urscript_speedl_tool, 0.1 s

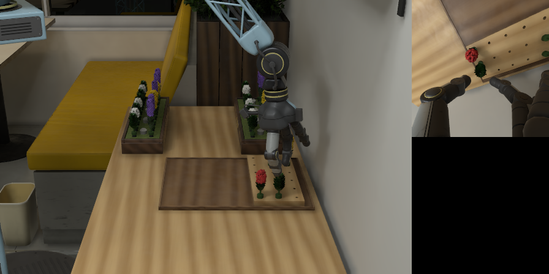R 201 651 1348, 11 99 -6, 45 1 89, 40, tips 0 -33 176, 30 125 157, 0 31 178, -30 125 157. Base. Camera 780, 0 39 92, 100 0 0

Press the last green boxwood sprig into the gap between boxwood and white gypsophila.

speedl(in_tool([0.000, 0.000, 0.000, 0.00, 0.00, 0.00]), a=5)
rq_move(188)
set_thumb([0.000, 0.000, 0.000])
set_index([0.000, 0.000, 0.000])
set_middle([0.000, 0.000, 0.000])
set_ring([0.000, 0.000, 0.000])
set_base([0.000, 0.000, 0.00])
